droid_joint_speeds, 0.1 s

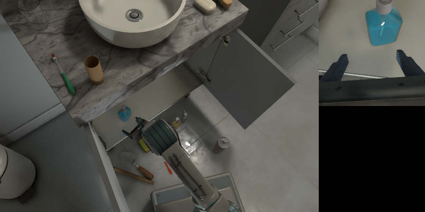R joints -31 58 -13 115 -20 -47 16, 600 247 273, 64 45 -62, 57 -82 0, 92. Torso joints 26. Camera 128 266 1496, 41 -15 -90, -24 -97 5

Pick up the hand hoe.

[-0.13, 0.04, 0.02, 0.36, -0.10, -0.23, -0.12, 0.23, 0.005]
